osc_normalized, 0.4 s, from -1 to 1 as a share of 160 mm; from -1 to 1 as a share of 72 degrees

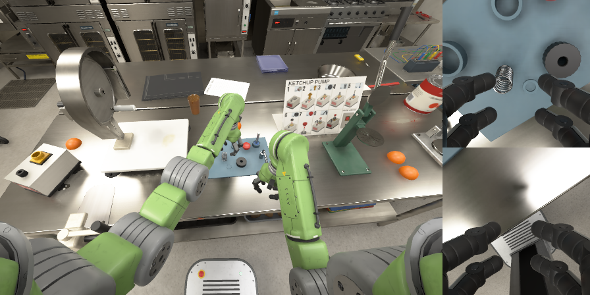R 374 -173 158, 0 0 -100, -50 -87 0, 27, tips 18 -21 147, 18 22 147, -18 22 147, -18 -21 147. L 597 -40 110, -1 0 -100, -55 -83 0, 38, tips 19 27 147, 18 -27 147, -18 -26 147, -18 27 147. Base. Head 0 53. Camera 109 -2 763, 60 0 -80, -1 -100 0

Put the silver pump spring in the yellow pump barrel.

[-0.003, 0.000, 0.001, 0.000, 0.000, 0.000, 0.58, 0.000, 0.000, 0.000, 0.000, 0.000, 0.000, 0.000, 0.000, 0.000, 0.000, 0.000, 0.000, -0.004, 0.020, 0.003, 0.000, 0.000, 0.000, 0.39, 0.000, 0.000, 0.000, 0.000, 0.000, 0.000, 0.000, 0.000, 0.000, 0.000, 0.000, 0.000, 0.000, 0.000, 0.000, 0.000, 0.000]
